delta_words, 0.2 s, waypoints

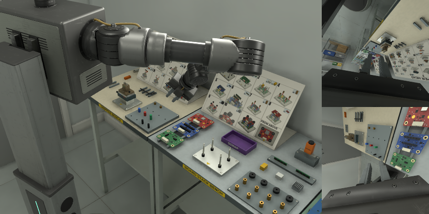R 35 706 1168, -45 77 45, 76 60 -26, 22. L -426 667 1486, 62 70 -35, 49 0 87, 21. Base. Camera 1774, -1 54 84, 100 1 0

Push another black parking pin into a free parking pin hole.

R left 55 down 48 away 30 tipaway 9 ccw 4 tipright 16 L right 0 tipaway 1 B500500501
